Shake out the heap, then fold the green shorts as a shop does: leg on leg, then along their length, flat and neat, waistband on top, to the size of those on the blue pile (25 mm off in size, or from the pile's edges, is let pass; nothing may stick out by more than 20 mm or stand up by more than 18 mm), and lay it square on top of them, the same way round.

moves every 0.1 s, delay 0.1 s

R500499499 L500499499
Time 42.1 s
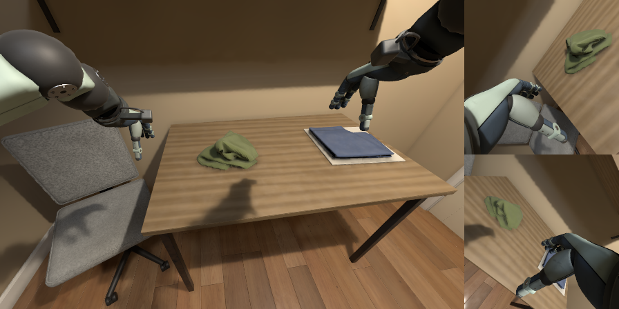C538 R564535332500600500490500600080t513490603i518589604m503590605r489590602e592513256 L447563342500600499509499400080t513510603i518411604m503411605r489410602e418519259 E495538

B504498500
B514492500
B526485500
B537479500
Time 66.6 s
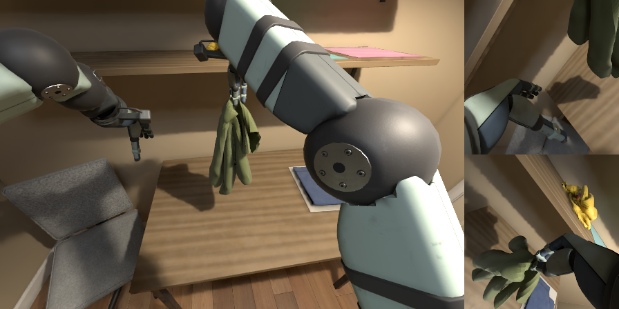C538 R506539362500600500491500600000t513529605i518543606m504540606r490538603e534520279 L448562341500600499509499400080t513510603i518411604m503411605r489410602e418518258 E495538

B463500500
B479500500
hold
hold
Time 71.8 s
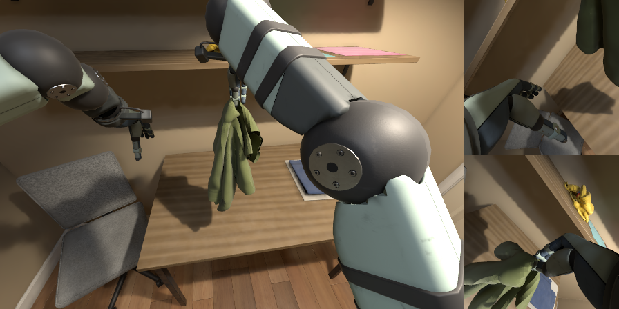C538 R506540363500600500491500600000t513529605i518543606m504540606r490538603e534521280 L447563342500600499509499400080t513510603i518411604m503411605r489410602e418518259 E495538

hold
hold
hold
L503503495502502502500
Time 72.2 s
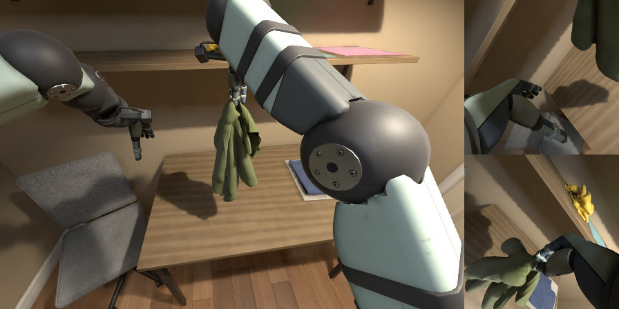C538 R506540363500600500491500600000t513529605i518543606m504540606r490538603e534521280 L447563342500600499509499400080t513510603i518411604m503411605r489410602e418518259 E495538

L505507492503505504500
L508512488505508506500
L510515486506510507500
L512517485507511507500
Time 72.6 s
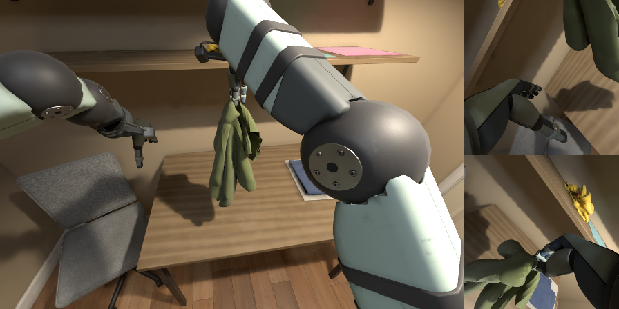C538 R506540363500600500491500600000t513529605i518543606m504540606r490538603e534521280 L450568338492599506498506400080t513510603i518411604m503411605r489410602e414520256 E495538

L512517486507512507500
L512516486506512508500
L513516487506511508500
L513517488507511508500
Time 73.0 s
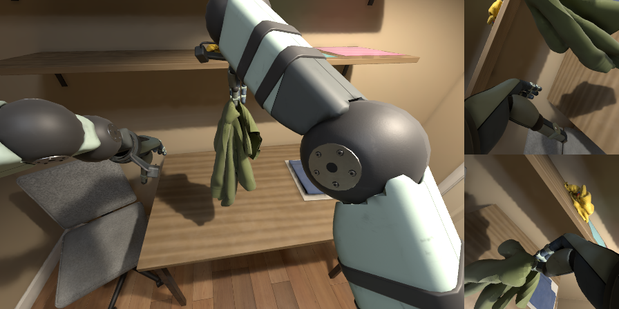C538 R506540363500600500491500600000t513529605i518543606m504540606r490538603e534521280 L455576333482597518479515403080t513510603i518411604m503411605r489410602e410521254 E495538

L514517488507511507500
L513516488506511507500
L513516489506511508500
L514516490507511508500
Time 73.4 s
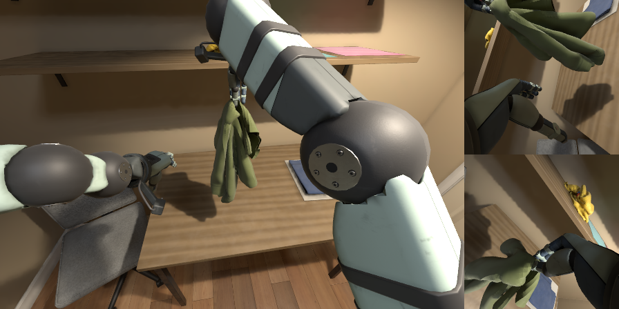C538 R506540363500600500491500600000t513529605i518543606m504540606r490538603e534521280 L460583329476592532461520410080t513510603i518411604m503411605r489410602e410522254 E495538

L515516491507511508500
L514516492507511508500
L514515493506511507500e502506513
L514516494506512508500
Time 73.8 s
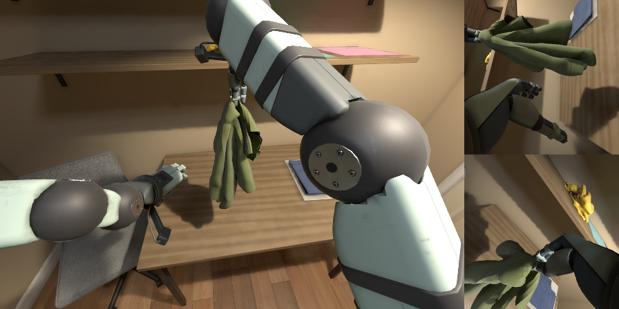C538 R506540363500600500491500600000t513529605i518543606m504540606r490538603e533521280 L465590326472585545444524421080t513510603i518411604m503411605r489410602e411523258 E495538

L514515495507512508500
L515515496507511508500
L515515497507511508500
L515515498506511507500e499519523
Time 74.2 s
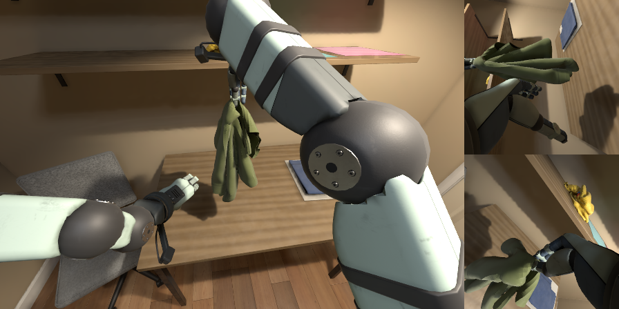C538 R506540363500600500491500600000t513529605i518543606m504540606r490538603e534521280 L471597325471576559428523435080t513510603i518411604m503411605r489410602e414525265 E495538

L515515500506511508500e490535530
L515514500506511508500e487547532
L515514500507511507500e488550528
L515514498507511507500e492540520
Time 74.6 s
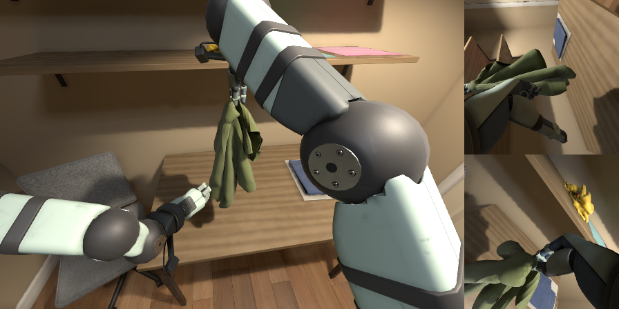C538 R506541363500600500491500600000t513529605i518543606m504540606r490538603e534521280 L478604326474567570415519451080t513510603i518411604m503411605r489410602e410543278 E495538

L517514497507511508500e493533513
L519513498507512508500e490536509
L519513499507511508500e489540507
L519513499507511508500
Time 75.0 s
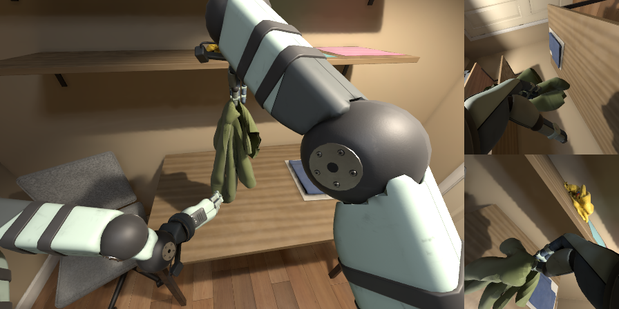C538 R506540363500600500491500600000t513529605i518543606m504540606r490538603e533521280 L485610327480556580406513467080t513510603i518411604m503410605r489410602e407557282 E495538

L519512499507512508500
L519512500507512508500
L519511500507511508500
L516508500506509507500
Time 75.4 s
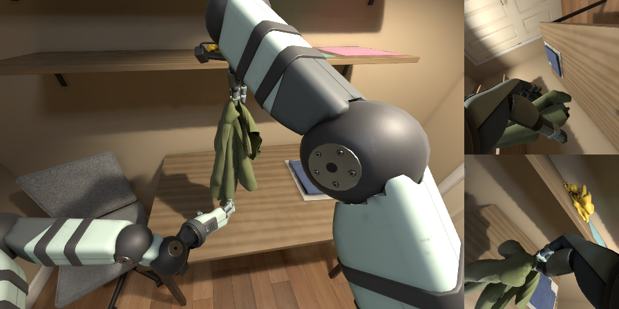C538 R506540363500600500491500600000t513529605i518543606m504540606r490538603e534521280 L494616327488546588401504484080t513510603i518411604m503410605r489410602e404574283 E495538

L513506500504507505500
L508502500503504502500
hold
hold
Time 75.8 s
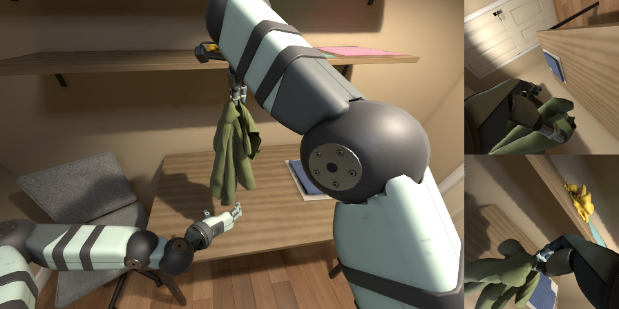C538 R506540363500600500491500600000t513529605i518543606m504540606r490538603e533521280 L497617328492542590400500491080t513510603i518411604m503410605r489410602e405578284 E495538

hold
hold
hold
L502499498
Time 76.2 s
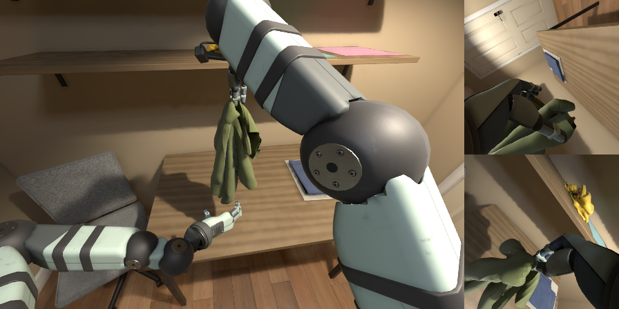C538 R506540363500600500491500600000t513529605i518543606m504540606r490538603e534521280 L497617328492542590400501491080t513510603i518411604m503410605r489410602e405578284 E495538

L502499497
hold
hold
hold
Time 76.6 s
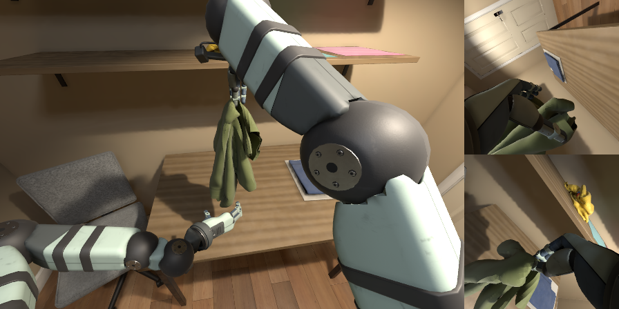C538 R506540363500600500491500600000t513529605i518543606m504540606r490538603e534521280 L497617327492542590400501491080t513510603i518411604m503410605r489410602e405578284 E495538

hold
hold
hold
hold
